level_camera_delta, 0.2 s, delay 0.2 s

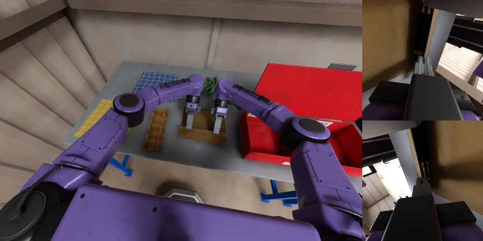R 174 562 316, -14 69 -71, 13 72 68, 2. L 40 562 342, -13 70 -70, -13 -71 -69, 2. Base. Head 9 56. Camera 601, 0 83 56, 100 0 0

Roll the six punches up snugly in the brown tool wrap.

R500500500500500500516 L500500500499500500516 B500500500 E500499
